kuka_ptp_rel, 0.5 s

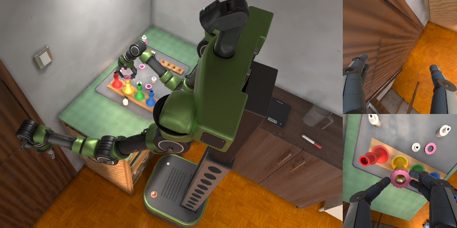R joints 10 7 110 22 -82 150, 546 -261 168, 0 1 -100, -91 -41 0, 40, tips 0 -29 145, 12 28 146, -12 28 146. L joints 12 35 64 0 -111 0, 707 354 145, 47 10 -88, -86 -18 -48, 126, tips 0 75 145, 12 -74 147, -12 -74 147. Torso joints 718. Base. Camera 4 596 1325, 14 -53 -84, -92 -39 9

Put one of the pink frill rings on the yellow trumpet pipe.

R: PTP_REL {A1 0.12, A2 0.01, A3 -0.46, A4 0.09, A5 0.37, A6 -0.26}
R: GRIP(24.6)
